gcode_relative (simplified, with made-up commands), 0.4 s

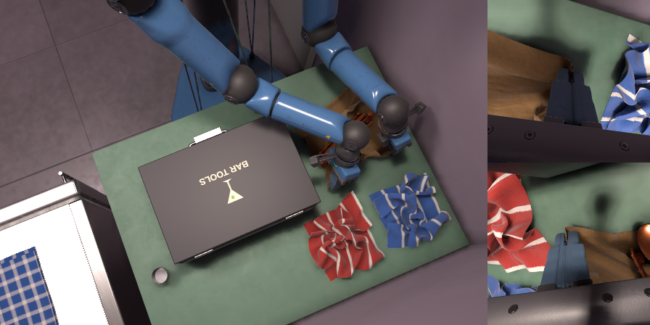R 554 124 41, 34 -20 -92, -94 -2 -34, 2. L 522 333 45, 30 22 -93, 95 2 31, 4. Base. Camera 674 -210 1339, -21 8 -97, 37 93 0

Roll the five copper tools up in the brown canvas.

T1 G91 G1 X0.8 Y-4.0 Z-2.9 A-0.6 B-0.2 C0.0 S0.0
T2 G91 G1 X17.5 Y12.0 Z-4.5 A2.9 B-0.7 C0.9 S6.7
